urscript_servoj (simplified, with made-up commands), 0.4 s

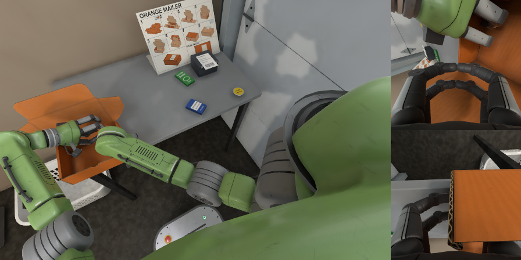R joints -39 -10 62 47 13 -96 -21, 523 76 815, 42 0 -91, 1 100 0, 6, tips 19 -11 127, 18 11 125, -18 10 126, -18 -11 128. L joints 15 -9 70 38 93 -116 -54, 573 118 927, 24 -78 -58, 3 61 -80, 0, tips 19 8 130, 18 -5 130, -18 -7 130, -18 6 130. Torso joints 684. Base. Camera 93 -31 1515, 45 -24 -86, -47 -88 0
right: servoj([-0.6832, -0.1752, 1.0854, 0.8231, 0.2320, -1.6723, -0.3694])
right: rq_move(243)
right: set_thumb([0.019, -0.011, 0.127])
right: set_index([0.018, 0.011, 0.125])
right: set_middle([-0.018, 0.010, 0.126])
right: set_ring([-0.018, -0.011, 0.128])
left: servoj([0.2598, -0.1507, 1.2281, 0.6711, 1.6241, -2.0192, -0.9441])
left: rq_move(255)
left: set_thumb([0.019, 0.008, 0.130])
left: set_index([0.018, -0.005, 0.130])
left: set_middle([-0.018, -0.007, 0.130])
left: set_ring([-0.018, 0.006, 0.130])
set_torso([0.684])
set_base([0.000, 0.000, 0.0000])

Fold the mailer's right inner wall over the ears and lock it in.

right: servoj([-0.6851, -0.1775, 1.0863, 0.8252, 0.2300, -1.6719, -0.3681])
right: rq_move(255)
right: set_thumb([0.019, -0.006, 0.123])
right: set_index([0.018, 0.006, 0.122])
right: set_middle([-0.018, -0.003, 0.118])
right: set_ring([-0.018, 0.003, 0.118])
left: servoj([0.2288, -0.1675, 1.2201, 0.6959, 1.5958, -1.9662, -0.9539])
left: set_thumb([0.019, 0.007, 0.129])
left: set_index([0.018, -0.003, 0.129])
left: set_middle([-0.018, -0.005, 0.129])
left: set_ring([-0.018, 0.004, 0.129])
